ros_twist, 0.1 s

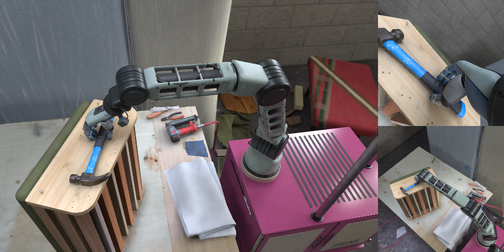R 945 68 502, 2 2 -100, 98 -18 2, 34, tips 14 15 104, 19 63 105, 3 61 105, -10 61 102, -23 59 92. Camera 826 672 1167, -17 -67 -73, -98 19 5

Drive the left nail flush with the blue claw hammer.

twist: {linear: {x: 0.000, y: 0.000, z: 0.000}, angular: {x: 0.00, y: 0.00, z: 0.00}}
gripper: {position: 0.037}
thumb: {thumb_x: -0.001, thumb_y: 0.009, thumb_z: -0.001}
index: {index_x: -0.001, index_y: -0.018, index_z: -0.006}
middle: {middle_x: 0.000, middle_y: 0.000, middle_z: 0.000}
ring: {ring_x: 0.000, ring_y: 0.000, ring_z: 0.000}
little: {little_x: 0.000, little_y: 0.000, little_z: 0.000}
